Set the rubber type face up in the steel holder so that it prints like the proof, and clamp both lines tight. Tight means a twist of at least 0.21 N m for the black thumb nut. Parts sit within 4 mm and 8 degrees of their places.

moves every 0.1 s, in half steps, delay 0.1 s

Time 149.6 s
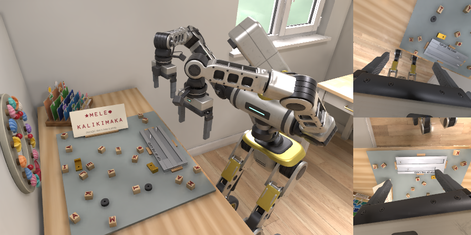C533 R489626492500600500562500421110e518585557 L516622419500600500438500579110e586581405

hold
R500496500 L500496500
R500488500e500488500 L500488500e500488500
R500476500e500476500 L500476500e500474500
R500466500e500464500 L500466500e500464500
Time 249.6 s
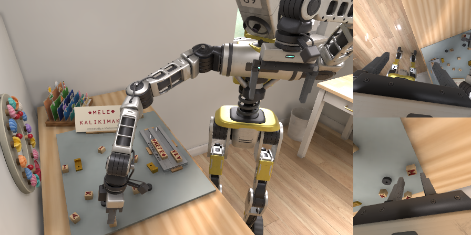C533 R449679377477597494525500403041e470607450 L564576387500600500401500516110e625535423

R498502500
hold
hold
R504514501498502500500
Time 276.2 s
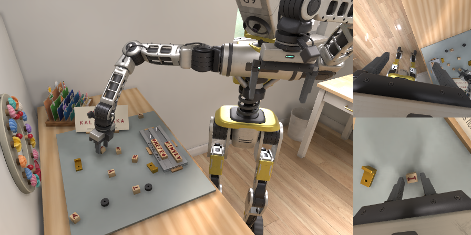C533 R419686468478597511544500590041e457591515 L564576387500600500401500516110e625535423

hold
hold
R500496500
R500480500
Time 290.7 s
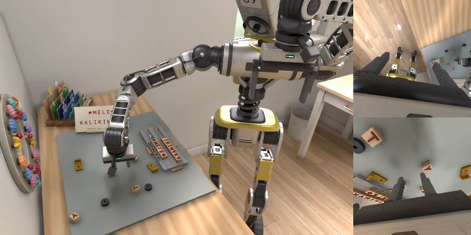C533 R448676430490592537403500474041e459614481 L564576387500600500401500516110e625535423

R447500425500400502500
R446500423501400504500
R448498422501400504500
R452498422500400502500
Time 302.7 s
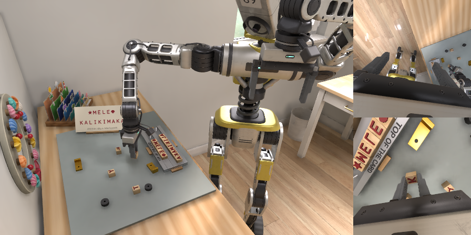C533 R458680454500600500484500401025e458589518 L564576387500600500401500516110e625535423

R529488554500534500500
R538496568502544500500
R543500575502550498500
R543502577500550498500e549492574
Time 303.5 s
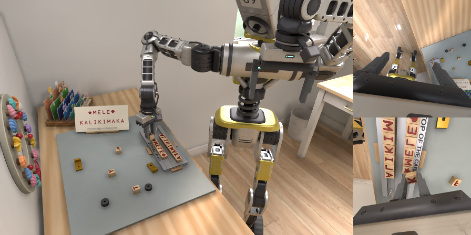C533 R473676482500600500429500429025e476587546 L564576387500600500401500516110e625535423

R534504559502538500500e530444521
R524510542502528498500e511458504
R515516526500516498500e497472494
R505520513500508500500e486486489
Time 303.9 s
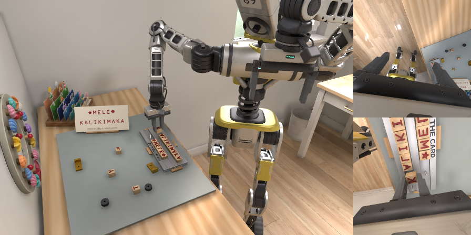C533 R481677495500600500412500453025e483576551 L564576387500600500401500516110e625535423

R501520506e483500487
R500514502e486500489
R500508500e488498488
Re493496493
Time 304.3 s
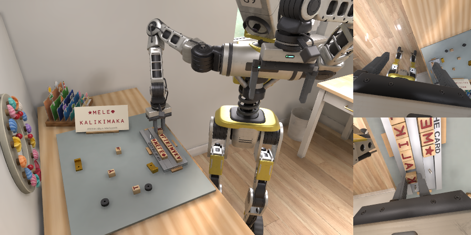C533 R482681497500600500410500456025e480575548 L564576387500600500401500516110e625535423

hold
hold
R500502498e493498493
R501506496e485498487
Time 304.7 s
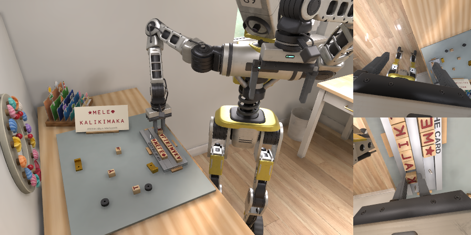C533 R482681497500600500410500456025e479575547 L564576387500600500401500516110e625535423

R503510493e482504483
R503512493e482506483
R503512493e486508489
R503508495e493510493
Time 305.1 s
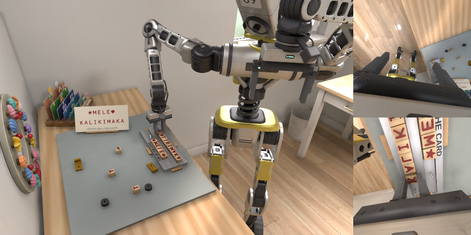C533 R482683496500600500410500456025e476575544 L564576387500600500401500516110e625535423

R501504496e495504497
hold
hold
R500502500500500500513
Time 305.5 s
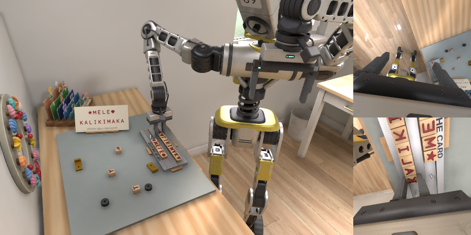C533 R482684495500600500410500456025e475576543 L564576387500600500401500516110e625535423

hold
hold
hold
R500496500
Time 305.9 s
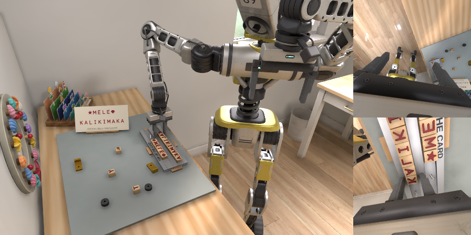C533 R482684495500600500410500456038e474576543 L564576387500600500401500516110e625535423

R500484500
R500474498
R500470490
R499472476500500500494
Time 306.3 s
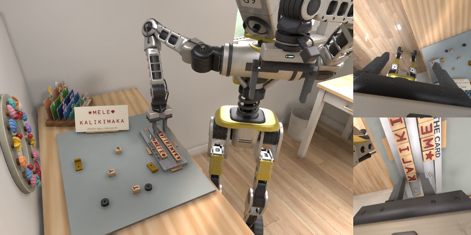C533 R482681495500600500410500456038e476574544 L564576387500600500401500516110e625535423

R497480454500498500500
R497490431500496500500
R495498411500494500500
R493500400500494500500e439548426
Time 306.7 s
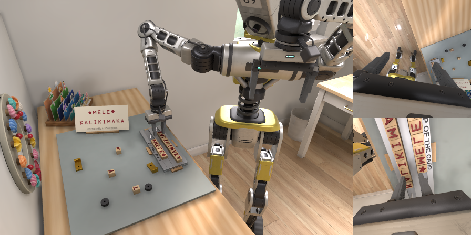C533 R482677483500600500411500454032e471575539 L564576387500600500401500516110e625535423

R494500395500494500500e444548419
R494500395498492500500e452538409
R494500397498492500500e459532406
R495500399500494500500
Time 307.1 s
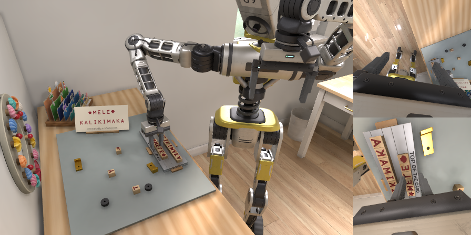C533 R481677460500600500414500449032e459585521 L564576387500600500401500516110e625535423

R494500407500494500500
R497504419
R497512443498496500500
R497518466
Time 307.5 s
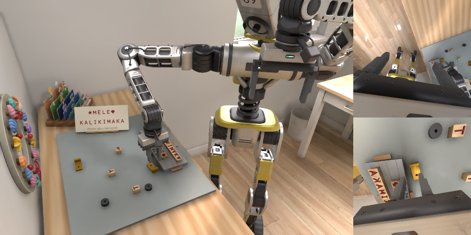C533 R480678441500600500416500446032e454590502 L564576387500600500401500516110e625535423

R499516484
R499510494500500500500
hold
R500502500
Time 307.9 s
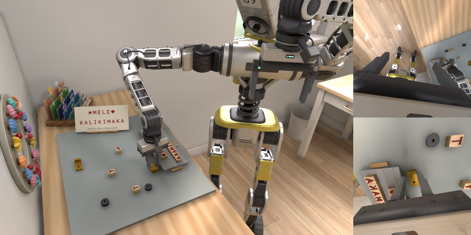C533 R480681438500600500416500446032e453591496 L564576387500600500401500516110e625535423

hold
hold
R500514502
R500526502
R500526500
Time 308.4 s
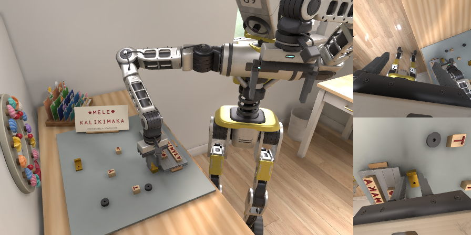C533 R480683438500600500416500446032e453592496 L564576387500600500401500516110e625535423

R500520500
R500512500
hold
hold
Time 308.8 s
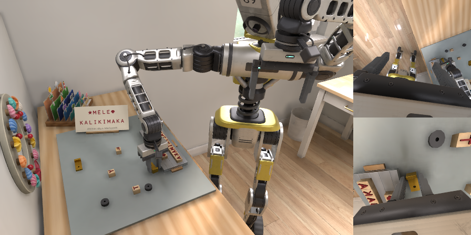C533 R480686438500600500416500446032e453593493 L564576387500600500401500516110e625535423

R500500500500500500468
hold
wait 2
R500498500
R500480500
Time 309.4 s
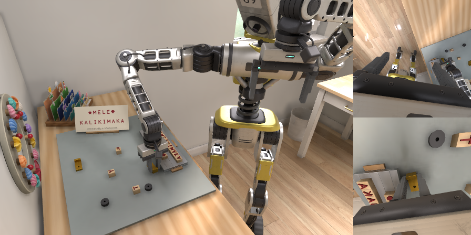C533 R480686438500600500416500446026e453593493 L564576387500600500401500516110e625535423

R500460502
R498454513
R497458525
R495472548500504500500
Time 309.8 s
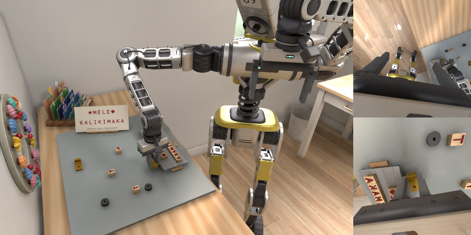C533 R480680439500600500416500446026e453591498 L564576387500600500401500516110e625535423

R493486569500506500500
R491496589500508500500e520480594
R489500602500508500500e534480603
R488500606500508500500e545472607
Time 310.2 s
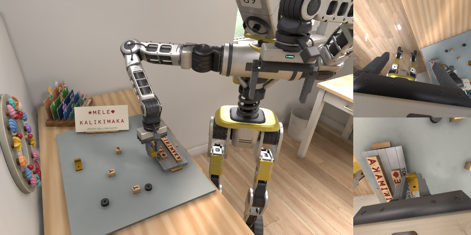C533 R478676454500600500414500449026e456587514 L564576387500600500401500516110e625535423

R487500604502508500500e551468596
R490500596502508500500
R491500581500506500500
R495500558500504500500
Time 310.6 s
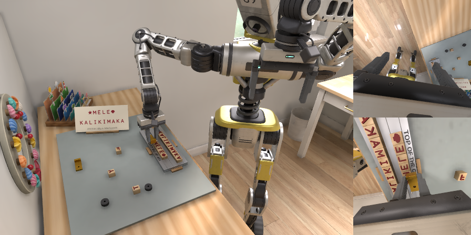C533 R475676476500600500411500454026e467580535 L564576387500600500401500516110e625535423

R497502535
R497504517502502500500
R497506507
R498506502
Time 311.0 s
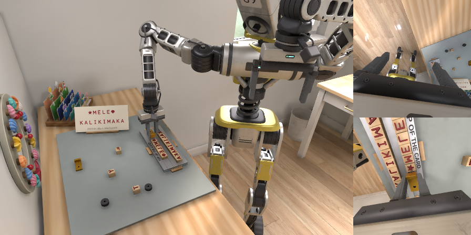C533 R474676484500600500410500456026e473576541 L564576387500600500401500516110e625535423

hold
hold
hold
R500504498
R500508498
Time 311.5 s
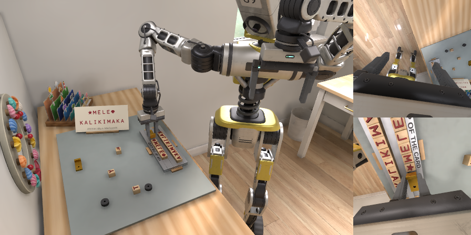C533 R474677485500600500410500457026e472576540 L564576387500600500401500516110e625535423

R500510500
R502512500e498512500
R502514500e495510497
R500516500e492508491
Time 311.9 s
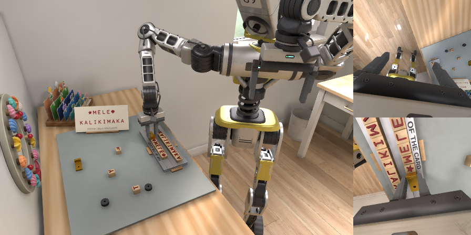C533 R474680485500600500410500457026e471578540 L564576387500600500401500516110e625535423

R500518500e490508490
R500516498
R500512500
R500506500
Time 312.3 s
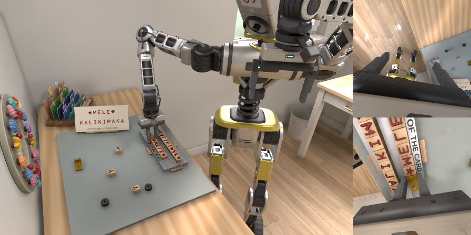C533 R474683485500600500410500457026e469580538 L564576387500600500401500516110e625535423

R500502500
hold
hold
R500502500500500500512
hold
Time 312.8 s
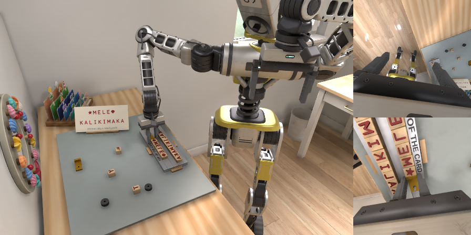C533 R474684485500600500410500456026e469580537 L564576387500600500401500516110e625535423

hold
hold
R500492500
R500478500
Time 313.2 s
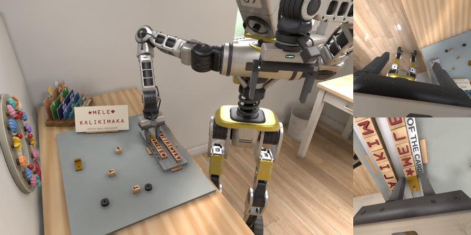C533 R474684485500600500410500456038e469580537 L564576387500600500401500516110e625535423

R494470499
R484468493
R466476484500500500503
R444488474e489506488
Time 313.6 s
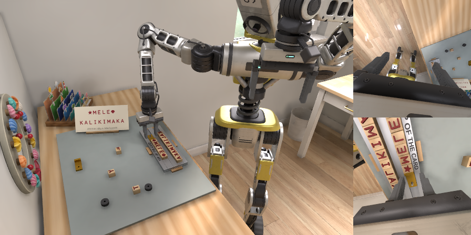C533 R472678483500600500410500456038e471577539 L564576387500600500401500516110e625535423

R424496464500502500500e479516476
R408498457e474522468
R401500454
R399500452500502500500
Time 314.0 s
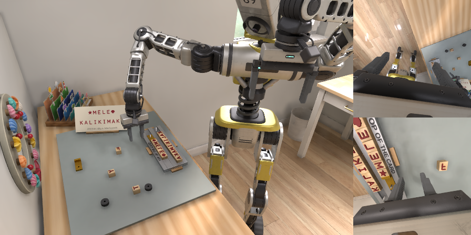C533 R455677475500600500410500457041e467580535 L564576387500600500401500516110e625535423

R399500452
R399500452500502502500
R400500454
R400498454
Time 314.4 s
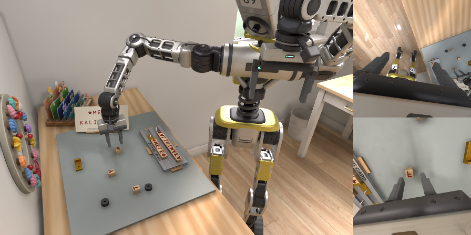C533 R433677465501600500409501459041e460584522 L564576387500600500401500516110e625535423

R400500454500502502500
R400500454
R404502457500502502500
R413502462
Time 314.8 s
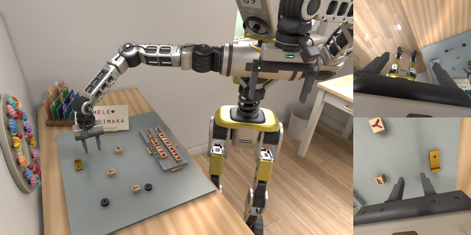C533 R411677455501600500409501459041e454589505 L564576387500600500401500516110e625535423

R434508472500502502500
R456516482
R474518491
R485514497
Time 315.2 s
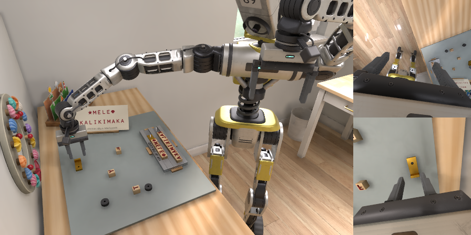C533 R399679449500600500408500460041e454595487 L564576387500600500401500516110e625535423

R494508501
hold
hold
hold
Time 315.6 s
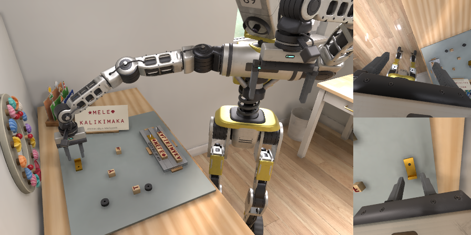C533 R398681448500600500408500460041e454597484 L564576387500600500401500516110e625535423

hold
R500514500500502500500e502504487
R500526500e504512481
R500526498e507514484
R500520500
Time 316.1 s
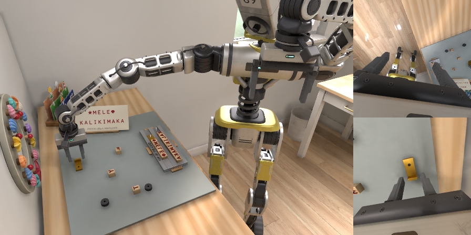C533 R398683449500600500408500461041e455598481 L564576387500600500401500516110e625535423

R502512500
R502506500500500500460
hold
hold
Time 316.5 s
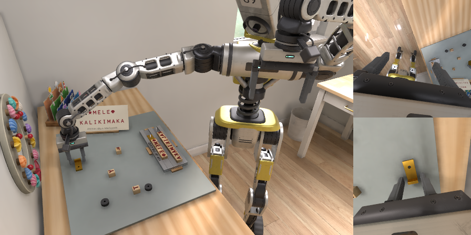C533 R398686448500600500408500461033e455600480 L564576387500600500401500516110e625535423

hold
R498496500
R498480500
R500460502500502500500
R509454506500510500500
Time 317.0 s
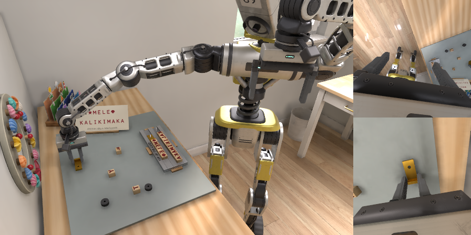C533 R398685448500600500408500461026e455599481 L564576387500600500401500516110e625535423

R521458512500522500500
R539472525500540500500
R558486536498560498500
R571496543498576498500
